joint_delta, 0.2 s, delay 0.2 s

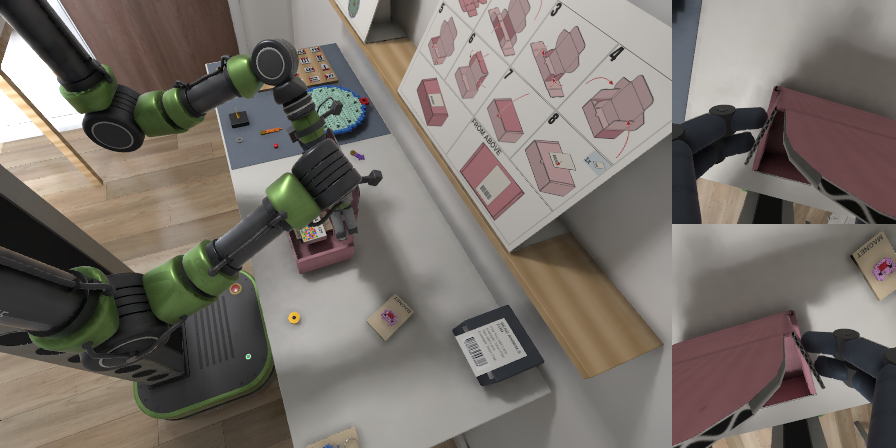R joints -13 0 115 30 -88 114, 498 -84 159, 21 -7 -97, -17 -98 4, 23, tips 0 -14 129, 12 21 131, -12 31 131. L joints -13 -1 116 29 -87 116, 495 90 158, 21 8 -97, 20 -98 -4, 22, tips 0 14 130, 12 -21 131, -12 -30 131. Torso joints 681. Base. Camera 346 -415 723, 20 49 -85, 95 -32 3

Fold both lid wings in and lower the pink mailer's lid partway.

R510514486520467507492t500508500i500499500m500499499 L509517485517467509492t500492500i500501499m500501500 B500500500
